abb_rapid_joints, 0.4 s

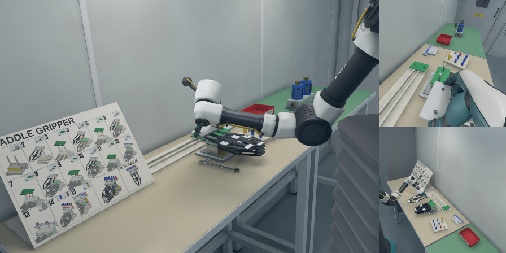R joints 21 17 83 -30 -102 124, 460 -490 991, 38 -29 -88, -61 -79 -1, 57, tips 15 -2 124, 15 97 125, 7 45 63, -10 42 56, -22 42 51. Torso joints 463. Base. Camera 409 631 1394, 9 -94 -33, -100 -7 -7
MoveAbsJ [20.8,17.1,82.8,-30.0,-101.9,124.5], vmax, fine, tool0;
g_MoveTo 57.4;
Set_thumb [15.5,-1.6,124.4];
Set_index [14.6,96.9,125.5];
Set_middle [6.5,44.8,63.1];
Set_ring [-10.4,42.5,55.9];
Set_little [-22.0,42.1,50.8];
Set_torso [462.9];
Set_base [0.0,0.0,0.0];

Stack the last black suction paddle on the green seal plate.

MoveAbsJ [14.8,35.1,90.0,-9.2,-103.8,124.4], vmax, fine, tool0;
g_MoveTo 42.1;
Set_thumb [16.5,32.0,123.2];
Set_index [16.4,65.6,125.6];
Set_ring [-10.6,42.7,55.7];
Set_little [-21.6,42.1,50.7];
Set_base [0.0,0.1,0.0];
